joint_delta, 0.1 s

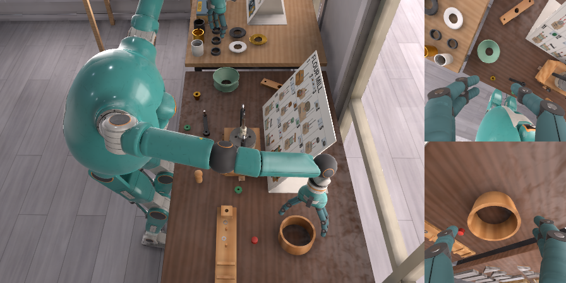R joints 106 42 -101 29 -80 90 -146, 644 -375 93, -15 -29 -94, 90 -44 0, 126, tips 0 -75 145, 12 74 146, -12 74 146. L joints 7 122 43 114 -51 99 -18, 342 315 345, 0 -1 -100, 45 -89 1, 54, tips 0 36 145, 12 -35 146, -12 -35 147. Torso joints 429. Base. Camera 413 -934 1221, -6 62 -79, 100 5 -3

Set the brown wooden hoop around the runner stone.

R499528458553527469528500t500499500i500499500m500500500 L501499500500500501500501t500501500i500500500m500500500 B500500500
